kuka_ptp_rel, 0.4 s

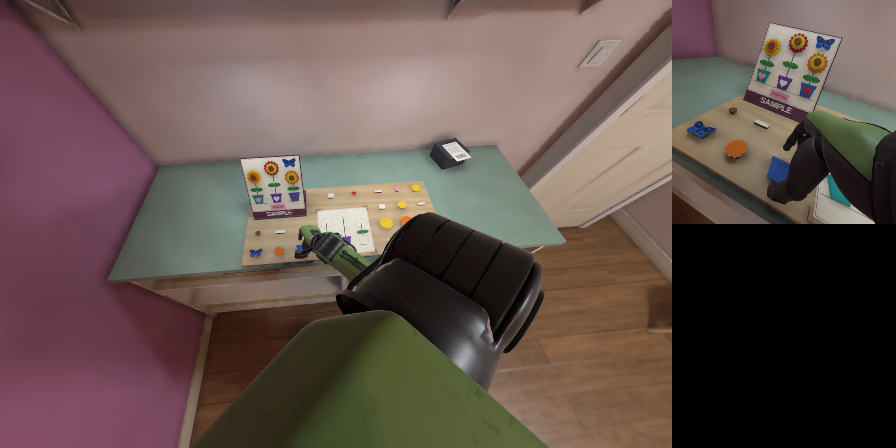R joints -15 13 107 -48 50, 436 -227 39, 25 28 -93, 82 -57 5, 36, tips 15 12 124, 15 82 126, 7 44 74, -10 40 66. Torso joints 814. Base. Head -46 57. Camera 98 -51 756, 37 -39 -84, -72 -69 0

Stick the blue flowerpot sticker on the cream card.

PTP_REL {A1 0.61, A2 -0.65, A3 -2.95, A4 1.28, A5 -0.14}
GRIP(18.1)
SET_thumb({thumb_x 0.0, thumb_y 11.4, thumb_z 0.0})
SET_index({index_x 0.0, index_y -12.4, index_z 0.0})
